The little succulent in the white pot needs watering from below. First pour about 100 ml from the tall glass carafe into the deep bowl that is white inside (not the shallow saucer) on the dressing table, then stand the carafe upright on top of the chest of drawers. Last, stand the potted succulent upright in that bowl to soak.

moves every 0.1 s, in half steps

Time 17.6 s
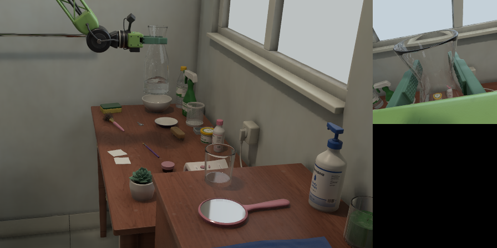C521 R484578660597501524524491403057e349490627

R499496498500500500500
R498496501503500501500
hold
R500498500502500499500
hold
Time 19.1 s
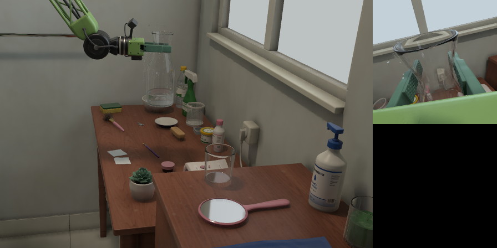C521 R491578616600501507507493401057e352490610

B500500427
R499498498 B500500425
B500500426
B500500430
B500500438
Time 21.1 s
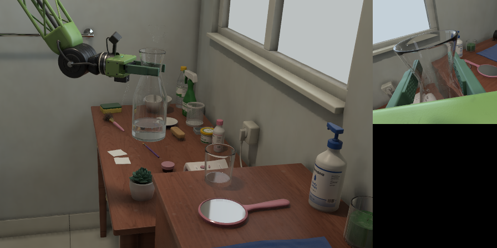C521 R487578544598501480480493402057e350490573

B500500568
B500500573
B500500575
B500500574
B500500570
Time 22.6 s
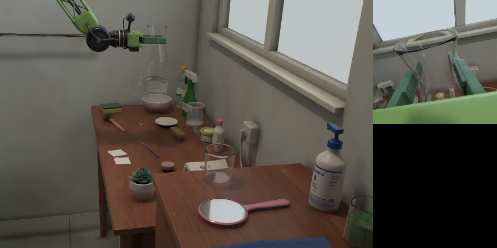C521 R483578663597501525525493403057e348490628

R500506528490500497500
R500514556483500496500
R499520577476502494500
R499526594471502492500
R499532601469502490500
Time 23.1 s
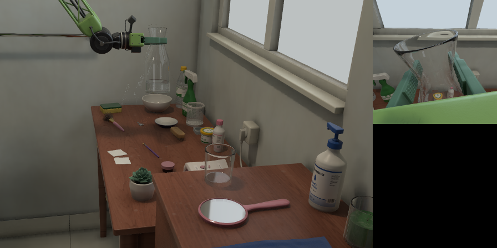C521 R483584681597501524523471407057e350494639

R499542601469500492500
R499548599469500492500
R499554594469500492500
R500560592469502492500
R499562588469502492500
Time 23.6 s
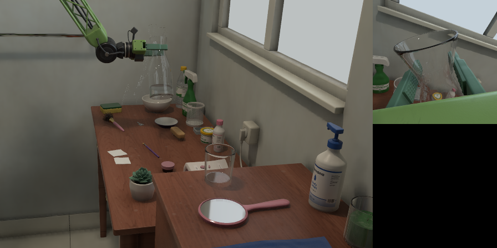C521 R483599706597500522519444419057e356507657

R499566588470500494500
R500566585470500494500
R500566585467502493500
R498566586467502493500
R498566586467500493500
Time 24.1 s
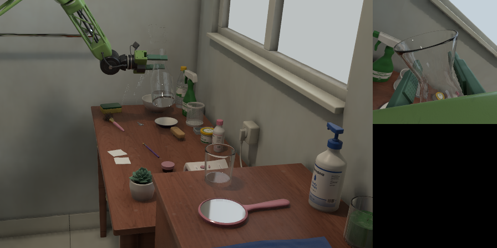C521 R483617729598500521514423438057e362523676

R501568581467500493500
R499570577467500493500
R498572569466502494500
R497572561465500492500
R498574552465500492500
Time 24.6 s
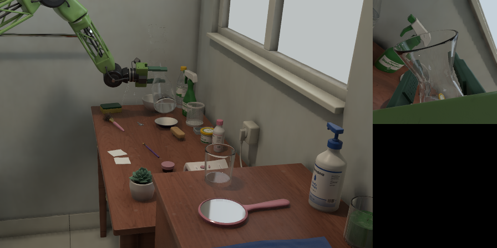C521 R483637748598500521508407463057e365542692

R500576545466500494500
R500572539467500493500
R499564532470500494500
R498550522477500496500
R497530516483500496500
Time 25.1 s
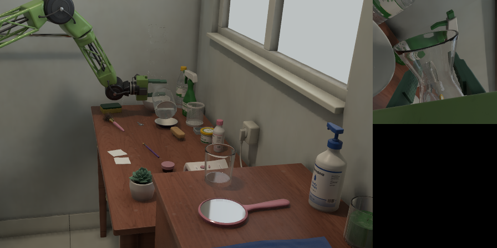C521 R483654756598500520503401484057e368559701

R500512504489500498500
hold
hold
R500496500
R500498500493500498500
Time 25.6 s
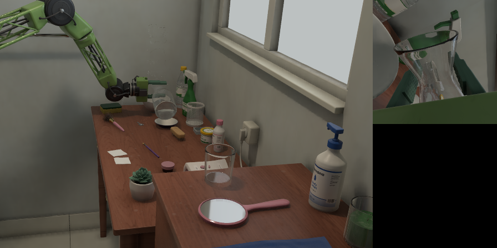C521 R484655757598500520503401486057e369561702

R500496500
R500496500493500498500
hold
R500496500493500498500
hold
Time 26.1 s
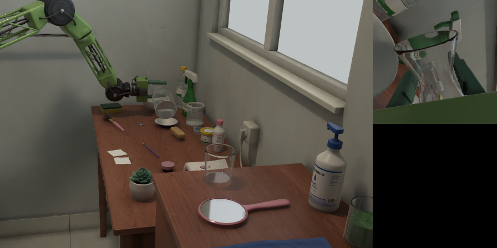C521 R484655757598500520503401488057e369561702

R499498498493500498500
hold
hold
R498496501
hold
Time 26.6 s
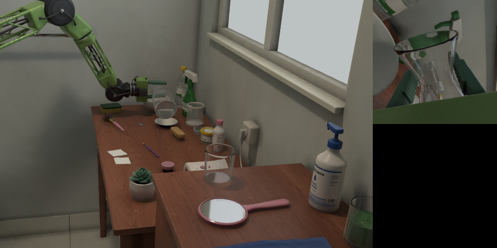C521 R484655757598500520503401488057e369561702

hold
hold
hold
hold
hold
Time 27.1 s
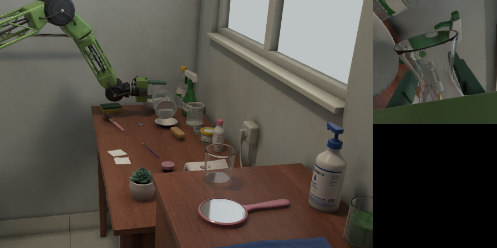C521 R483655757598500520503401488057e369561702

hold
hold
hold
R501494502489500498500
R501492504484500497500
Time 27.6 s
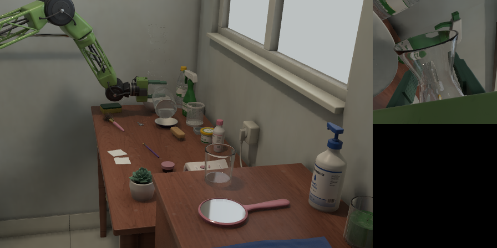C521 R484654757598500520502400491057e369561702

R500490504482500496500
R498490505479500495500
R498488507479500495500
R500490506482500496500
R501492504486500497500
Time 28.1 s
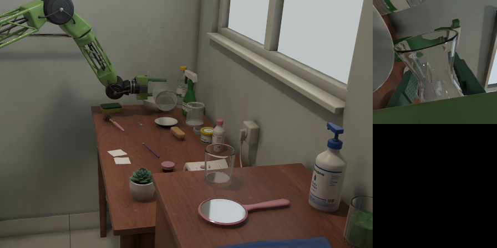C521 R484653759598500520499400504057e368560702

R501494502489500498500
R498494501490500497500
hold
hold
hold
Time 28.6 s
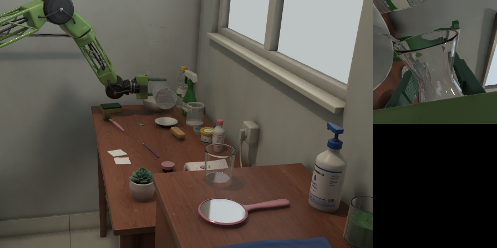C521 R484652759598500520499400507057e368559702

hold
R500498496510500503500
R501498491523500504500
R502492489528500507500
R503482490528500507500
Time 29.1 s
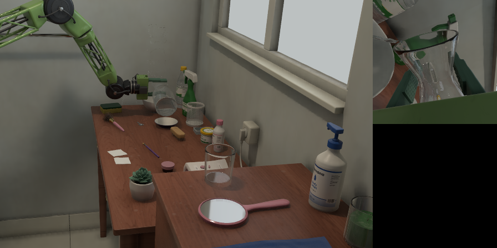C521 R484652757598500520503401489057e368559702

R501460491530502506500
R500446489527502505500
R500430477527500505500
R500428460526498505500
R499424441526498505500
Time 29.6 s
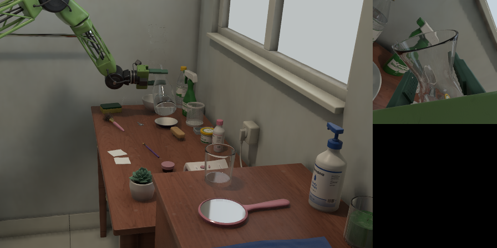C521 R484637750598501520510412454057e366547696

R498424426526498505500
R501422416527500505500
R501424416526500505500
R501426416526498505500
R498426415526498505500
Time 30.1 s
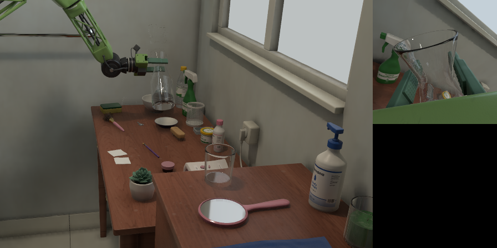C521 R484617729598501522516431430057e363527679

R499428411526500505500
R499432411526500505500
R500436408524498506500
R500438408524498506500
R499438406523500504500
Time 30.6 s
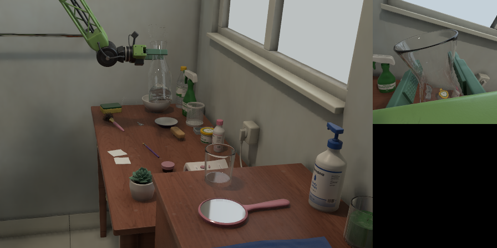C521 R483601705597502523521454414057e358510660

R500442404523500504500
R499446402524500506500
R499446402524498506500
R499446402523498504500
R499446402523500504500
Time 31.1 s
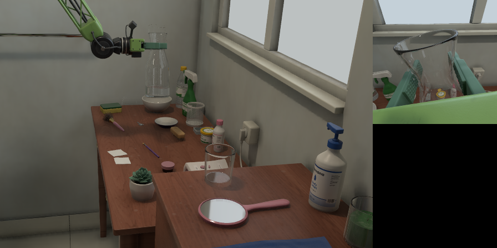C521 R483587679597501524524478405057e353498641

R498450409523500504500
R500454421521500505500
R501468440514500503500
R499478464509500501500
R501490485
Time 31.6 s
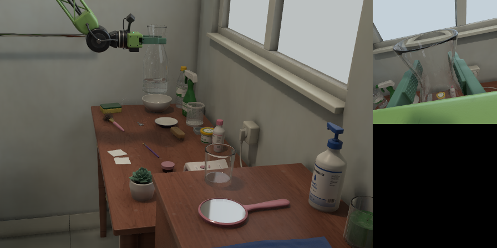C521 R483579663597501525525494403057e348491629

R500496496
R499496498500500500500
R500496500503500501500
R500498500504500500500
hold
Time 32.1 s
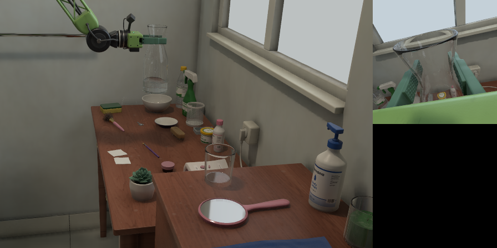C521 R483579663597501525525496403057e348490628

hold
hold
hold
B500500496
B500500487
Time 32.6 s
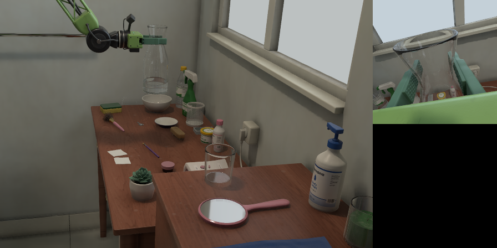C521 R483579662597501525525496403057e349491628

B500500473
B500500459
B500500446
B500500437
B500500430
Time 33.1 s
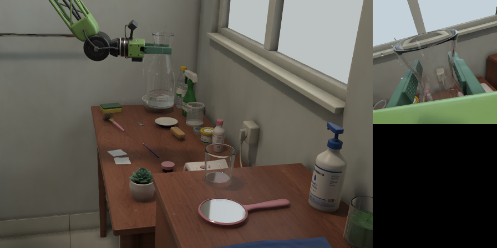C521 R491579614600501506506496400057e352491609

R498496501503500501500 B500500426
B500500425
B500500427
R500498500 B500500432
B500500439
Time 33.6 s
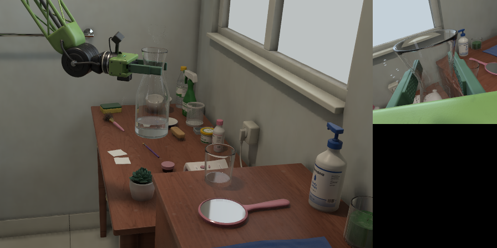C521 R487579544598501480480497402057e351490575

B500500449
B500500462
B500500476
hold
hold
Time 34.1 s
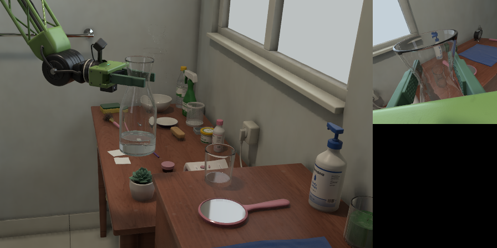C521 R480579519595501470470497405057e348490561

hold
R508498493 B500500499
R518498485
R536500470
R551500459500502500500
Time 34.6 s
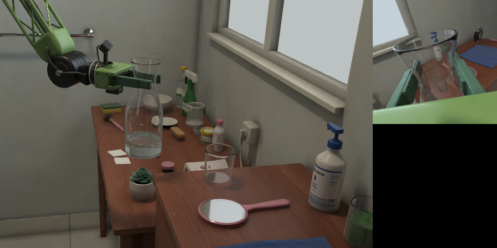C521 R486579514595501470470497405057e350493559

R562502449500504500500
R566502448499504498500
R569502444501504497500
R569504444502504499500
R568506447
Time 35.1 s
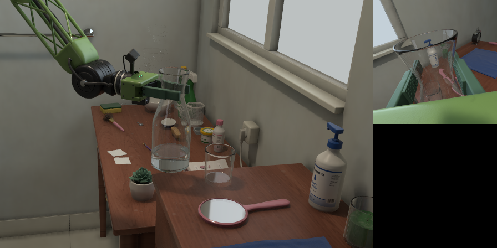C521 R504581500594500466467498406057e361504552

R560512450500504500500
R545530462
R529540476
R515536488
R505528496
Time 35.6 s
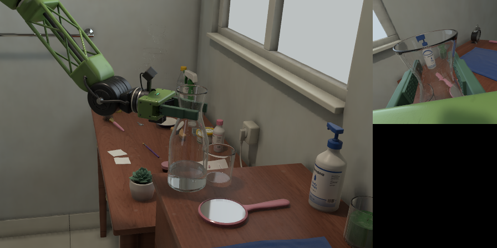C521 R514590492594500465465498406057e370516546

hold
R498502501
hold
hold
hold
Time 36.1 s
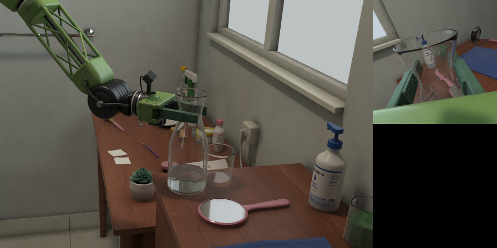C521 R514591492594500465465498406057e371517546

hold
R500498500
R500504500
R498508501
R498510501
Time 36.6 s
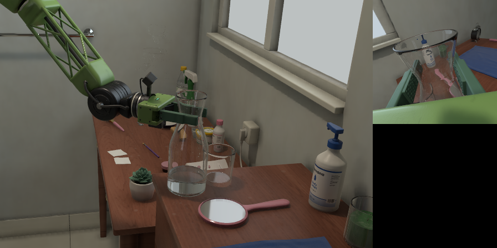C521 R514592492594500465465498406057e371517546

R498508501
R500498500
hold
hold
hold
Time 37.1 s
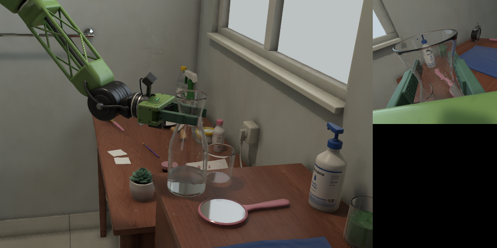C521 R514592493594500465465498406057e371518546

hold
hold
R500498500500500500540
R500500500500500500540
R500500500500500500540
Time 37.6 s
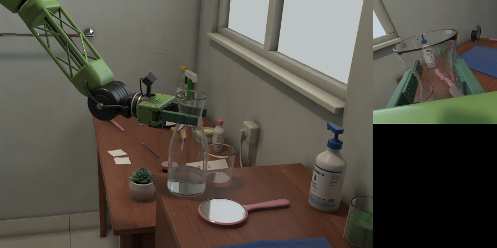C521 R514592493594500465465498406057e371518546

R500500500500500500540
R500500500500500500540
R500500500500500500540
R499500498500500500540
R499500498500500500532
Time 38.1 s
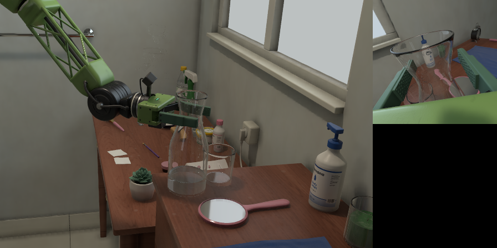C521 R513592492594500465465498406093e371518546

hold
hold
hold
R493500505
R482500509503500501500
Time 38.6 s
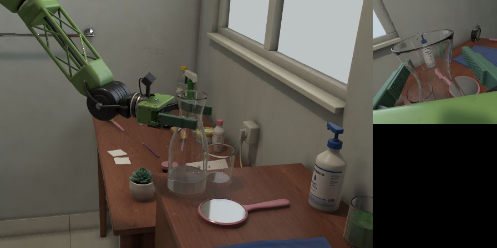C521 R512592493594500465465498406104e371517546

R461500515503500503500
R438502521505500507500
R417504529506500511500
R406510535507502514500
R403520537510502520500
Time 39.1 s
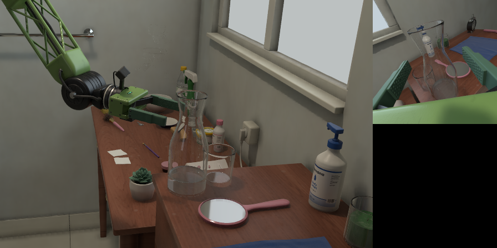C521 R493594500593510465464500407104e361505550

R401528537512500526500
R404536534511500530500
R409542532513500534500
R416546532513500536500
R415546530513500536500
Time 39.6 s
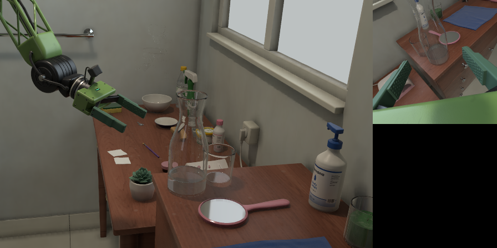C521 R469604509586539467465500407104e347491555

R416546532513500536500
R413548530513500536500
R413546530513500536500
R413546530513502536500
R416542532513502536500
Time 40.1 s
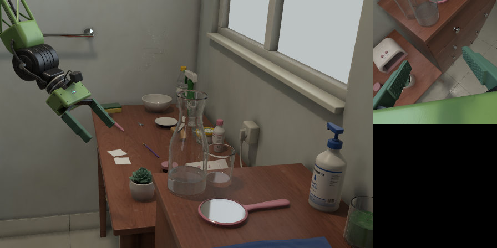C521 R446616517570566473464500407104e337483559

R423538529512500532500
R440530523510500526500
R459522515507500519500
R478512508504500511500
hold
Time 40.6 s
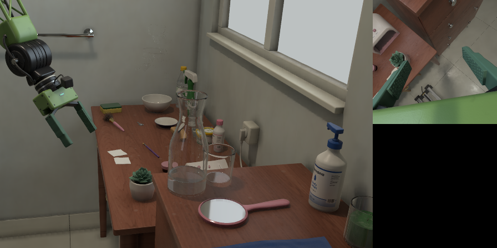C521 R434622521557579477464500407104e332480560

hold
hold
hold
hold
R502502499
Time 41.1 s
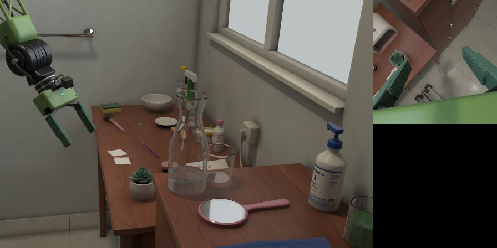C521 R434622521557579477464500407104e332480560

hold
hold
hold
R502508512501498502500
R504520526501496504500
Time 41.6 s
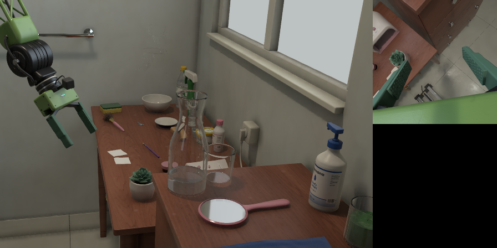C521 R434623522557579478464500407104e333480560

R506538549502494506500
R506552566503490507500
R509564582504488509500
R510568588504488511500
R509570593505486513500
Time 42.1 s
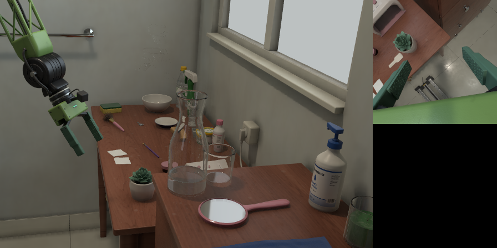C521 R436639542552584486474500404104e343486566

R509570593502486512500
R510574590502488512500
R513578585502488512500
R520586570502488512500
R523590555502492510500
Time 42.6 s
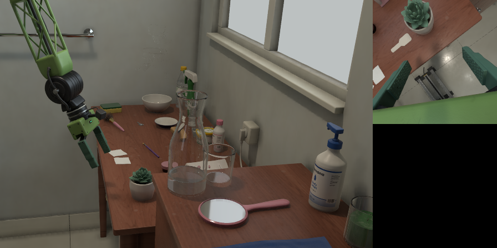C521 R440660564543590493485499401104e360497575

R529594536504494509500
R529586519503496507500
R523564504
R515538501499500503500
R506516500
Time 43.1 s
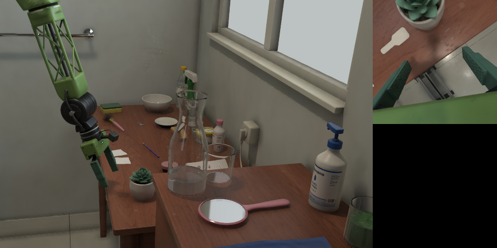C521 R446677567539592494487499401104e375512577

R502506499
hold
hold
R511502500
R525502497
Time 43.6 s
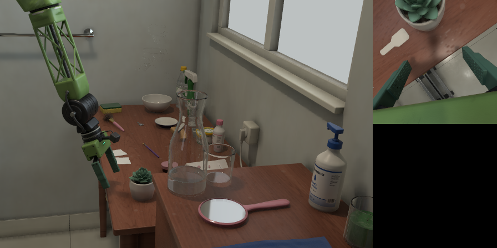C521 R447677567539592494487499401104e375513577

R545506494
R555506492
R549506494
R533502496502500499500
R525502497
